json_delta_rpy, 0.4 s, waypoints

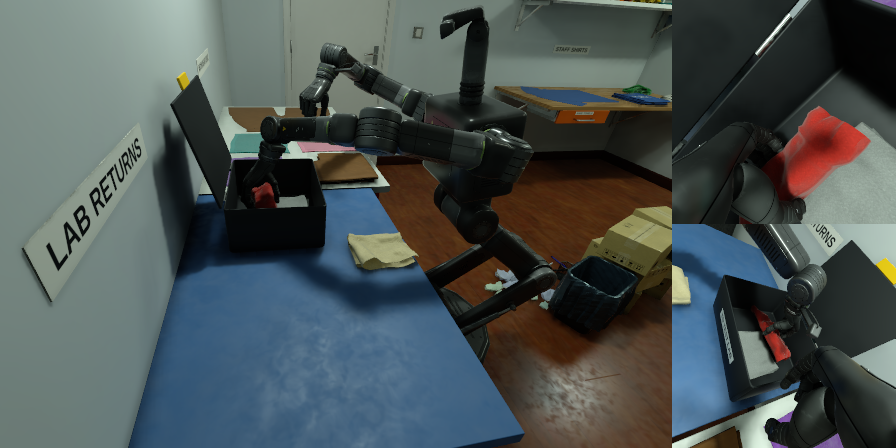R 459 -212 242, 0 0 -100, 71 70 0, 24, tips 15 20 124, 15 74 126, 7 43 74, -10 40 66, -22 39 60. L 635 -4 65, -29 12 -95, -96 4 29, 53, tips 16 -15 125, 21 -83 125, 4 -83 125, -13 -81 122, -28 -79 109. Base. Camera 621 927 577, -18 -83 -53, -98 18 5

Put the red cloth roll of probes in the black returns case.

{"right": {"position": {"x": -0.2, "y": 0.2, "z": 0.2}, "thumb": {"thumb_x": 0.1, "thumb_y": -0.2, "thumb_z": 0.0}, "index": {"index_x": 0.0, "index_y": -0.5, "index_z": 0.0}, "middle": {"middle_x": 0.0, "middle_y": -0.1, "middle_z": 0.0}, "ring": {"ring_x": 0.0, "ring_y": 0.0, "ring_z": -0.7}, "little": {"little_x": 0.3, "little_y": -0.3, "little_z": -0.7}}, "left": {"position": {"x": 2.4, "y": -0.7, "z": -10.1}, "rotation": {"roll": -0.1, "pitch": 1.5, "yaw": 0.1}, "grip": 0.40, "thumb": {"thumb_x": 0.6, "thumb_y": -21.2, "thumb_z": -4.1}, "index": {"index_x": -0.2, "index_y": 13.1, "index_z": -1.0}, "middle": {"middle_x": 0.1, "middle_y": 5.4, "middle_z": -0.7}, "ring": {"ring_x": 0.1, "ring_y": 2.5, "ring_z": -0.2}, "little": {"little_x": 0.1, "little_y": -0.2, "little_z": 0.0}}, "base": {"forward": -0.1, "left": 0.1, "turn_left": 0.0}}
